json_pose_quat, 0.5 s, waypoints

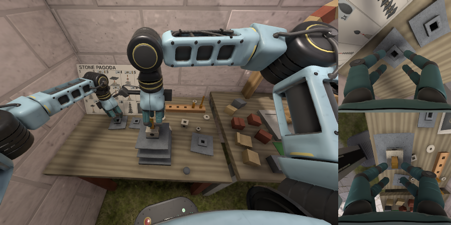R 383 -32 951, 1 0 -100, 96 -29 1, 26, tips 18 -21 131, 19 21 131, -19 20 131, -19 -20 131. L 606 179 777, 0 0 -100, -80 -60 0, 36, tips 19 26 131, 19 -26 131, -19 -26 131, -19 26 131. Base. Camera 132 -18 1253, 66 -16 -73, -23 -97 0
{"right": {"position": [0.383, -0.032, 0.951], "rotation": [0.004, 0.805, 0.594, 0.002], "gripper": 0.026, "thumb": [0.018, -0.021, 0.131], "index": [0.019, 0.021, 0.131], "middle": [-0.019, 0.020, 0.131], "ring": [-0.019, -0.020, 0.131]}, "left": {"position": [0.606, 0.179, 0.777], "rotation": [0.000, 0.893, -0.450, 0.000], "gripper": 0.036, "thumb": [0.019, 0.026, 0.131], "index": [0.019, -0.026, 0.131], "middle": [-0.019, -0.026, 0.131], "ring": [-0.019, 0.026, 0.131]}, "base": [0.000, 0.000, 0.000]}

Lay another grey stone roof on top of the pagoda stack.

{"right": {"position": [0.386, -0.087, 0.952], "rotation": [0.006, 0.814, 0.580, 0.004], "gripper": 0.054, "thumb": [0.018, -0.035, 0.131], "index": [0.019, 0.035, 0.131], "middle": [-0.019, 0.035, 0.131], "ring": [-0.019, -0.035, 0.131]}, "left": {"thumb": [0.019, 0.027, 0.131]}}
